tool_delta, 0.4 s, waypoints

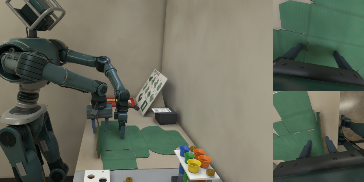R -144 446 1000, 3 99 15, -99 6 -16, 45. L -57 538 1197, 0 100 0, 14 0 -99, 106. Base. Camera 1403, 1 24 97, 100 -5 0

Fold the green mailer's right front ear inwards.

R551574519489502502498 L497499511502499502501 B500500500
